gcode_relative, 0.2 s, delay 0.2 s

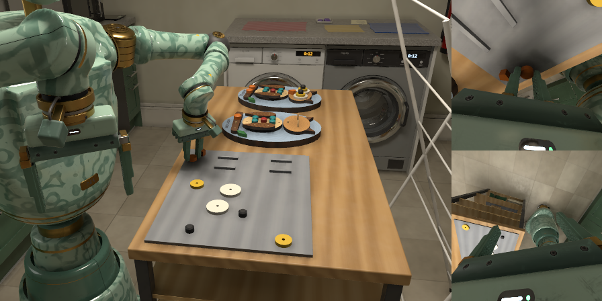R 481 -283 267, 0 0 -100, -65 -76 0, 110. L 289 264 30, -19 11 -97, -50 -86 0, 25. Base. Camera 912 -630 594, -44 77 -45, 87 49 -2

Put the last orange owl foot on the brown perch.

T1 G91 G1 X0.1 Y-0.3 Z-0.1
T2 G91 G1 X2.4 Y39.0 Z25.6 A0.0 B0.0 C0.0 S0.4
